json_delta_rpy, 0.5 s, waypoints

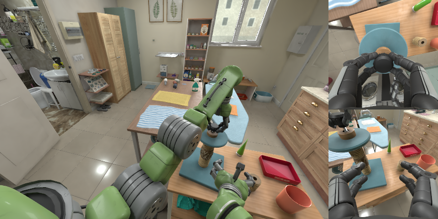R 456 -138 273, 83 -24 -50, -28 -96 0, 80, tips 18 -48 146, 18 48 146, -18 48 146, -18 -48 146. L 628 -58 343, 1 0 -100, -17 -98 0, 23, tips 19 20 146, 18 -20 146, -18 -19 146, -18 20 146. Camera 116 28 752, 79 27 -55, 33 -95 0

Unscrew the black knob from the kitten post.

{"right": {"position": {"x": 1.5, "y": 0.3, "z": -0.6}, "rotation": {"roll": 0.2, "pitch": 0.0, "yaw": -0.1}, "thumb": {"thumb_x": 0.0, "thumb_y": -0.2, "thumb_z": 0.0}, "index": {"index_x": 0.0, "index_y": 0.3, "index_z": 0.0}, "middle": {"middle_x": 0.0, "middle_y": 0.4, "middle_z": 0.0}, "ring": {"ring_x": 0.0, "ring_y": -0.4, "ring_z": 0.0}}, "left": {"position": {"x": 0.5, "y": 0.8, "z": -6.5}, "rotation": {"roll": -0.1, "pitch": 0.5, "yaw": -8.1}, "grip": 0.24, "thumb": {"thumb_x": 0.2, "thumb_y": 3.1, "thumb_z": 0.2}, "index": {"index_x": 0.0, "index_y": -3.8, "index_z": 0.5}, "middle": {"middle_x": 0.0, "middle_y": -3.1, "middle_z": 0.5}, "ring": {"ring_x": 0.0, "ring_y": 4.1, "ring_z": 0.5}}}
